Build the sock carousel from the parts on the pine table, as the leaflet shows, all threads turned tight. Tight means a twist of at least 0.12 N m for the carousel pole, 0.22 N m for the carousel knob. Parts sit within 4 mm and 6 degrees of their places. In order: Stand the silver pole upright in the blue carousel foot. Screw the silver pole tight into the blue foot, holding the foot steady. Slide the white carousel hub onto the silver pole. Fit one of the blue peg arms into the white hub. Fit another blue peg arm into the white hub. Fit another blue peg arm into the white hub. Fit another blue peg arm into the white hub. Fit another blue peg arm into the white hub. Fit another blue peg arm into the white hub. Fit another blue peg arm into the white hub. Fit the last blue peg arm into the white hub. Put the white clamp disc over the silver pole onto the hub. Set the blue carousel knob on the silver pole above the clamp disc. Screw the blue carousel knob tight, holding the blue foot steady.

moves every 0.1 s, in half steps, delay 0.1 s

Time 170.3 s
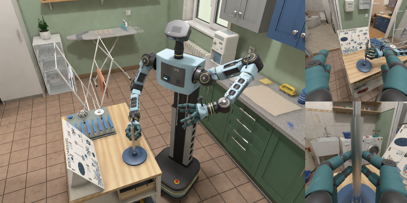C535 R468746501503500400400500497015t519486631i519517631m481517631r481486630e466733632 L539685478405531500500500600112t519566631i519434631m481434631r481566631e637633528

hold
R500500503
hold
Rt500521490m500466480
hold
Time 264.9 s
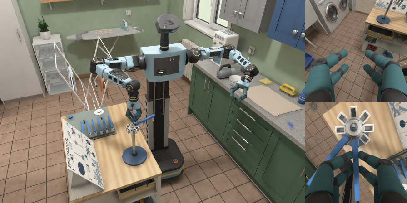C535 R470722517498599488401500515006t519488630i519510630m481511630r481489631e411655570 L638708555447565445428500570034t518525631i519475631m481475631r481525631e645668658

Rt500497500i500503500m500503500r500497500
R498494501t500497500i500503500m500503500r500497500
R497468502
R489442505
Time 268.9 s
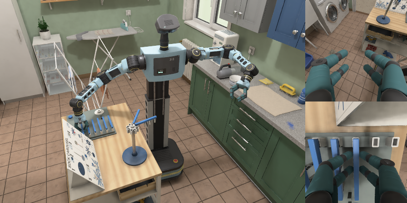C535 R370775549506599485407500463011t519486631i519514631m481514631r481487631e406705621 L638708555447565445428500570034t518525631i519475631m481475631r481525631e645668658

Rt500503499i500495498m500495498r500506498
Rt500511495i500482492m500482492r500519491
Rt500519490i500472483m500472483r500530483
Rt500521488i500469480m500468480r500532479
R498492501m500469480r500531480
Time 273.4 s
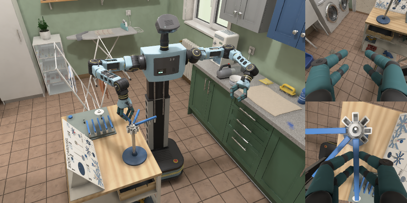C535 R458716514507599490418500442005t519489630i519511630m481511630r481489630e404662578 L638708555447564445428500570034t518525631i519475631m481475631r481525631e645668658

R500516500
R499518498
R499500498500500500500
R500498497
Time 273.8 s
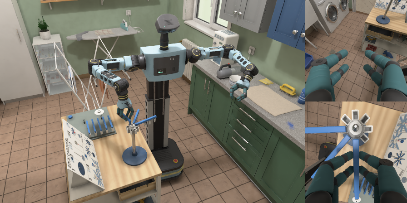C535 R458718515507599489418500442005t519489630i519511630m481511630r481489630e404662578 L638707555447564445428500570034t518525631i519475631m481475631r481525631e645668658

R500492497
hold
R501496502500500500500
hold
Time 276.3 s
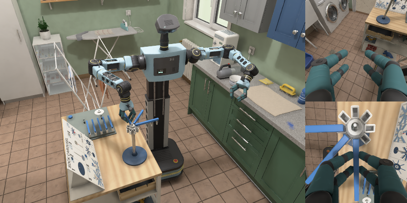C535 R461722516505599489409501459005t519489630i519511630m481511630r481489630e405662577 L638708555447565445428500570034t518525631i519475631m481475631r481525631e645668658

R529498509500548500500
R529498506499550498500
R530498504499550498500
R531498502499550498500
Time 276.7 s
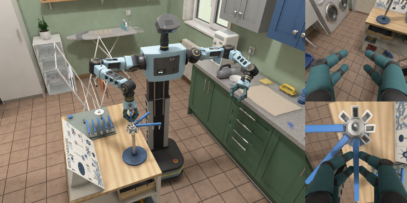C535 R466722517502599489401500486005t519489630i519511630m481511630r481489630e407658574 L638708555447564445428500570034t518525631i519475631m481475631r481525631e645668658

R532498500500550500500e525476473
R530498498500550500500e528480470
R527498496500546500500t500514494i500477488m500475486r500524487
R519498496497532500500t500505498i500492496m500491496r500509496
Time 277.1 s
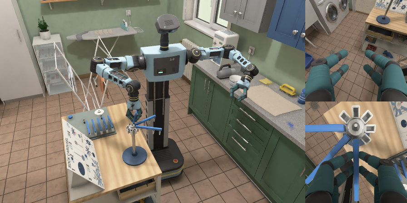C535 R471722517499599489401500515005t519489630i519511630m481511630r481489630e411654570 L638708555447565445428500570034t518525631i519475631m481475631r481525631e645668658

Rt500499500i500501500m500501500r500499500
R502498499499506498500t500497500i500503500m500503500r500497500
Rt500497500m500503500
hold
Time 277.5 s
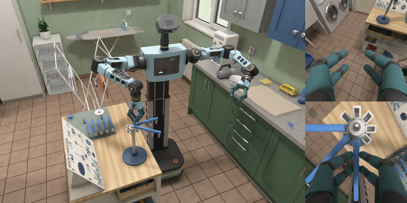C535 R473722517498599488403501525011t519487630i519514630m481514630r481486631e413653568 L638708555447564445428500570034t518525631i519475631m481475631r481525631e645668658

R497498502500500500500
Rt500499500i500501500m500502500r500498500
Rt500498500i500502500r500497500
Rt500498501i500503501
R500494503t500498501m500501501
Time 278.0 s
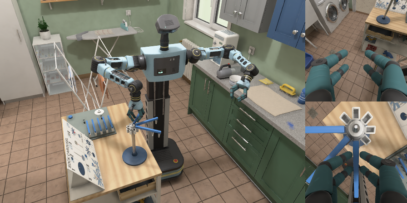C535 R473721517498599488403501526014t519485630i519515630m481516630r481485631e413653568 L638708555447564445428500570034t518525631i519475631m481475631r481525631e645668658

R497470502
R491446504m500501500
R462440519
R430454533
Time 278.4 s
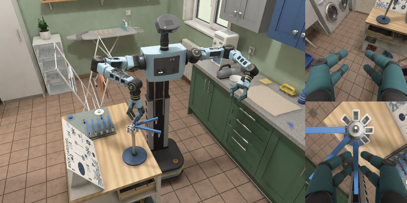C535 R472718517498599488403501526018t519483631i519517631m481517631r481483631e413652569 L638708554447564445428500570034t518525631i519475631m481475631r481525631e645668658

R399478547
R384500551500498500500
R377518548497490495500
R375532542492480486500e471668621
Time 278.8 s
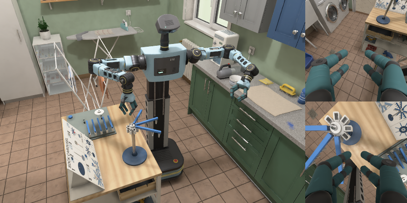C535 R458712523499599488403502525018t519483631i519517631m481517631r481483631e402664581 L638708555447564445428500570034t518525631i519475631m481475631r481525631e645668658

R376544536488472479500e495664631
R376554536487470478500e515640632
R376558536483470480500e530610621
R379562537484470484500
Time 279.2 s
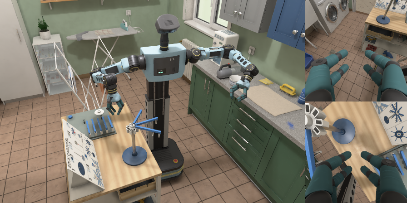C535 R438718529512598482402514511018t519483631i519517631m481517631r481483631e399692603 L638708555447564445428500570034t518525631i519475631m481475631r481525631e645668658

R382564537485472489500
R386568540489472495500
R390572542492474503500
R394576544494476509500
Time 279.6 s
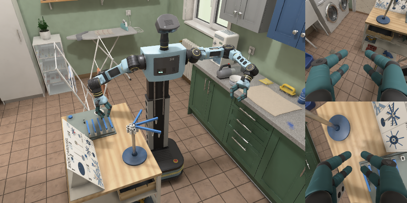C535 R418728535525594476403524492018t519483631i519517631m481517631r481483631e405704619 L638708555447564445428500570034t518525631i519475631m481475631r481525631e645668658

R398578546499478516500
R403582550502478520500
R406582550505478524500e503490532
R408586551506480525500e501488529
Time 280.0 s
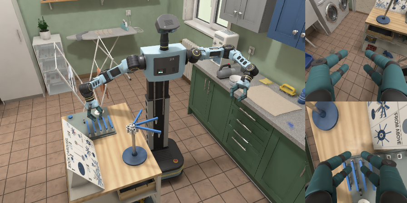C535 R401741542522595478404518478018t519483631i519517631m481517631r481483631e408706626 L638708555447564445428500570034t518525631i519475631m481475631r481525631e645668658

R412588548507480527500e502492523
R416592547507480527500e512512514
R433594538505484521500e517524503
R454590525
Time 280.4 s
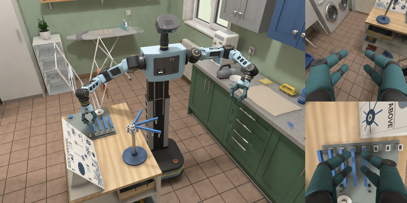C535 R386756549511598483406505467018t519483631i519517631m481517631r481483631e408705629 L638708555447564445428500570034t518525631i519475631m481475631r481525631e645668658

R475564513502496506500
R489534508
hold
hold
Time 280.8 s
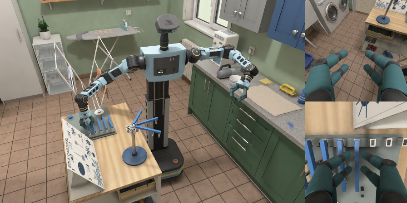C535 R380768552507599485407501463018t519483631i519517631m481517631r481483631e410709629 L638708555447565445428500570034t518525631i519475631m481475631r481525631e645668658

hold
hold
hold
R497514500498500501500
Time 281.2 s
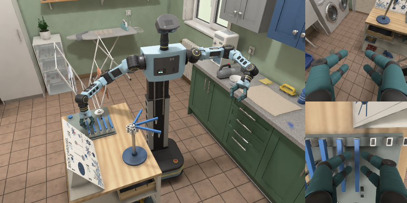C535 R380769553507599485407501463018t519483631i519517631m481517631r481483631e411709629 L638708555447564445428500570034t518525631i519475631m481475631r481525631e645668658

R496528501500500503500
R496536501
R497532502t500505500i500495500m500496500r500504500
R498522501
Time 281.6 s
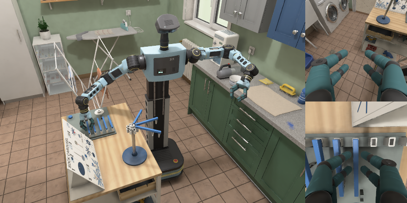C535 R379773553506599485407500463018t519483631i519517631m481517631r481483631e411710628 L638708555447564445428500570034t518525631i519475631m481475631r481525631e645668658

Rt500505500i500495500
Rt500501500i500495500m500496501r500504501
Ri500495500m500496501
Ri500500499m500495500r500499500
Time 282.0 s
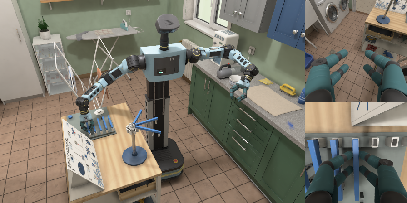C535 R379775553506599485407500463009t519487632i519512632m481513631r481487631e411710628 L638708555447564445428500570034t518525631i519475631m481475631r481525631e645668658

Rt500507498i500492497m500493497r500507497
Rt500515493i500479489m500481490r500521489
Rt500522488i500469481m500471482r500532481
R500492503t500523487i500468479m500469480r500533479
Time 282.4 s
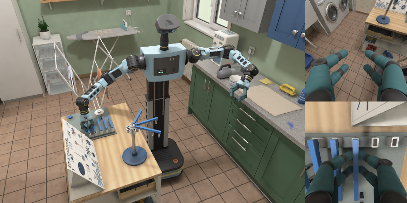C535 R379775553506599485407500463006t519488631i519511631m481511631r481488631e411710628 L638708555447565445428500570034t518525631i519475631m481475631r481525631e645668658

R500484503t500522488i500468479r500532480
R500472503t500521489r500531480
R498462501
R501440502
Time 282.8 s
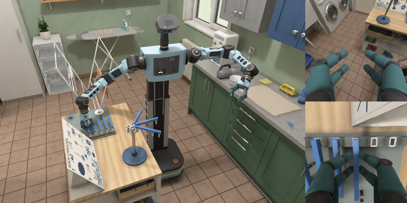C535 R379772553505599485407500463005t519489630i519511631m481511631r481489630e411710628 L638708555447565445428500570034t518525631i519475631m481475631r481525631e645668658

R508422497500502500500
R530422474505508504500
R555434449511518509500
R574456425518526514500e470480433
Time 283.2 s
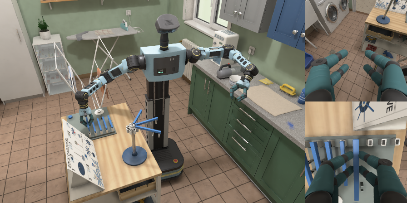C535 R382760551504599486406499466005t519489630i519511631m481511631r481489630e410708629 L638708555447564445428500570034t518525631i519475631m481475631r481525631e645668658

R583470414522532517500
R589478407523532518500
R593474410522530517500
R596464417516524513500
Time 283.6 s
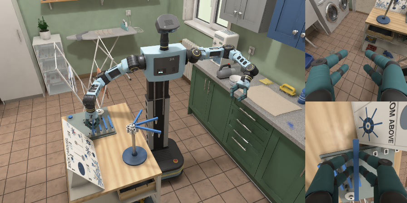C535 R396755536492600499402492482005t519489630i519511631m481511631r481489630e405704616 L638708555447565445428500570034t518525631i519475631m481475631r481525631e645668658

R599452429513516508500
R603440444507506503500e494450409
R604428456500494497500e493438424
R603420469497486492500e491432445
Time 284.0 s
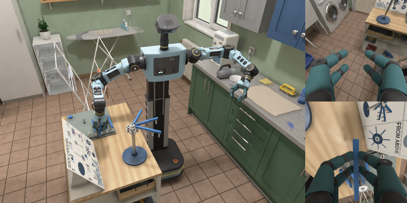C535 R413747524486599508401487490005t519489630i519511631m481511631r481489630e403697596 L638708554447565445428500570034t518525631i519475631m481475631r481525631e645668658

R603416479492478489500e493438459
R601414487490472485500m500469479
R600410493487466482500
R599408498486464480500
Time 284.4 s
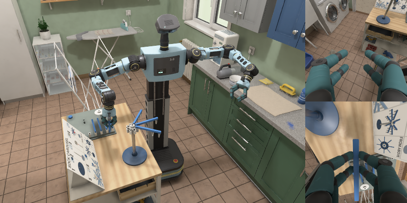C535 R431733520490599502403491478005t519489630i519511631m481511631r481489630e401686587 L638708555447565445428500570034t518525631i519475631m481475631r481525631e645668658

R600408500486462480500
R600408500486460480500
R598416496487462482500
R583446485490470485500
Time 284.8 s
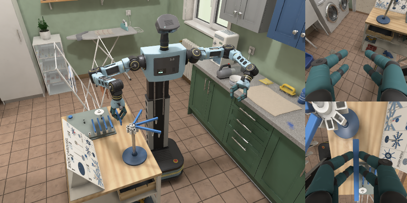C535 R448718519500600493409497458005t519489630i519511631m481510631r481489630e402680583 L638708555447565445428500570034t518525631i519475631m481475631r481525631e645668658

R567478477493480490500
R542500480e527532466
R521502488
R506500498
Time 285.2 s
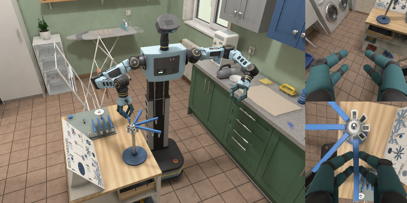C535 R458713516506599490415500448005t519489630i519511631m481510631r481489630e407687575 L638708554447565445428500570034t518525631i519475631m481475631r481525631e645668658

hold
hold
hold
hold
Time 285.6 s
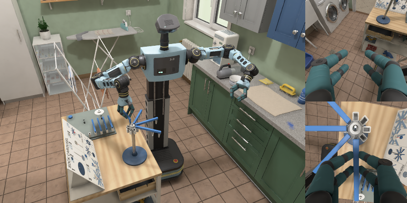C535 R459713516506599489415500448005t519489630i519511631m481510631r481489630e408687575 L638708555447564445428500570034t518525631i519475631m481475631r481525631e645668658

R500502500500502500500
R503504500500504500500
R504508499499506498500e500496497
R503510500e497488500
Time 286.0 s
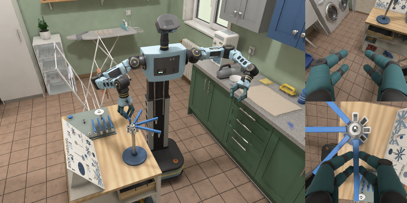C535 R459714515506599490414500449005t519489630i519511631m481510631r481489630e408687575 L638708555447564445428500570034t518525631i519475631m481475631r481525631e645668658

R501512502e493488505
R500514503500502500500e495492503
R500514503t500520490
R498514501
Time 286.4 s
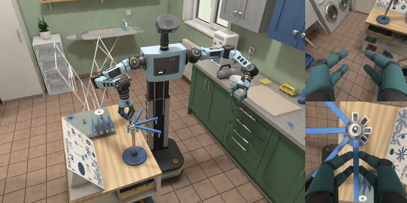C535 R460716515506599489413500451005t519489630i519511631m481510631r481489630e407685575 L638708555447564445428500570034t518525631i519475631m481475631r481525631e645668658

R498514501
R498516501
R500520500
R500518500
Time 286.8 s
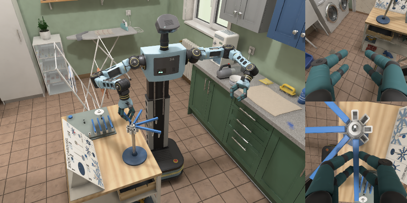C535 R460718515506599489413500451005t519489630i519510631m481510631r481489630e407685576 L638708555447564445428500570034t518525631i519475631m481475631r481525631e645668658

R500514503
R500512503
R500512503
R498508501
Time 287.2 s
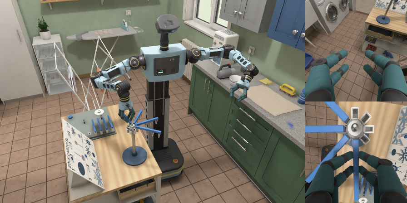C535 R460721515506599489413500451005t519489630i519510631m481510631r481489630e406685576 L638708555447564445428500570034t518525631i519475631m481475631r481525631e645668658

hold
hold
R500500503500502500500
R507500507500514500500
R515500511500528500500
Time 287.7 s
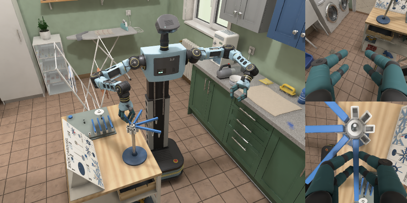C535 R460722515506599489413500451005t519489630i519510631m481510631r481489630e406685576 L638708555447564445428500570034t518525631i519475631m481475631r481525631e645668658

R523500511502540499500
R525498511502544499500
R527498510500546500500m500469478
R526500509500546500500
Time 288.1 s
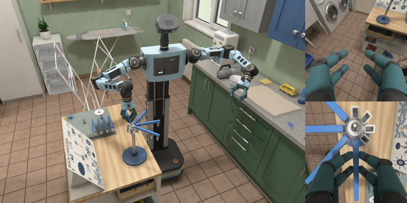C535 R463722517504599488405500469005t519489630i519510631m481510631r481489630e408688575 L638708555447565445428500570034t518525631i519475631m481475631r481525631e645668658

R526500506500544500500
R528500505500544500500e523516477
R528500502500544500500e521506475
R527500500500546500500
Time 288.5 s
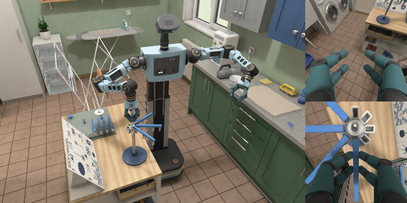C535 R467722518501599488400500495005t519489630i519510631m481510630r481489630e412691571 L638708555447565445428500570034t518525631i519475631m481475631r481525631e645668658

R526500499499544498500
R525500497499542498500t500515493i500475486m500475485r500525486
R516498498500530500500t500505498i500491496m500491496r500509496
Rt500499500i500501500m500501500r500499500e509498489
